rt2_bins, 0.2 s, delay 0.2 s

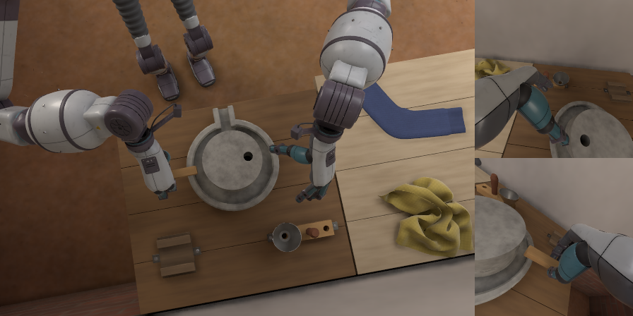R 625 -145 902, 0 -1 -100, 98 -18 0, 16, tips 21 38 153, 29 74 155, 6 75 154. L 743 148 959, -16 -50 -85, -95 -16 28, 119, tips 22 14 151, 30 -130 153, 6 -130 155. Camera 784 -5 1881, -13 5 -99, 38 93 0

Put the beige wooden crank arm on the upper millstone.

0 128 136 127 131 130 132 253 128 128 128 128 128 128 128 128 128 128 128 128 128 128 128 0 128 128 128 128 128 128 128 128 128
